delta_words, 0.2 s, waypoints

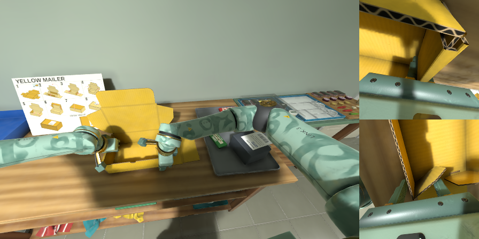R -77 485 265, -23 97 13, -13 -16 98, 60. L -313 493 323, -6 90 42, -99 0 -14, 9. Base. Head -13 42. Camera 515, 0 68 74, 100 0 0

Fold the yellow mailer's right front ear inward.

R right 18 up 39 tipaway 0 close 3 L down 4 away 1 tipaway 0 close 9 B500500500
